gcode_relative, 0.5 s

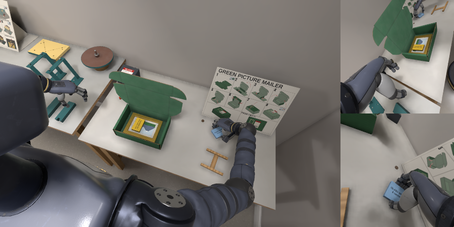R 574 -388 17, 0 0 -100, 68 74 0, 49, tips 16 15 124, 21 79 125, 4 79 125, -13 79 122, -27 76 109. L 386 318 221, -1 0 -100, -76 65 0, 64, tips 15 -7 125, 23 -86 125, 6 -86 125, -10 -40 66, -22 -39 60. Base. Camera 81 -221 885, 51 13 -85, 32 -95 4

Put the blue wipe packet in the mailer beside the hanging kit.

T1 G91 G1 X-0.5 Y0.4 Z28.3 A0.0 B0.0 C0.0 S34.0
T1 M100 (index) -0.5 -1.1 -0.1
T1 M100 (middle) 0.0 -1.0 0.0
T1 M100 (ring) 0.4 -0.9 -0.4
T1 M100 (little) 0.0 -3.0 0.0
T2 G91 G1 X0.0 Y0.0 Z0.0 A0.0 B0.0 C0.0 S63.5
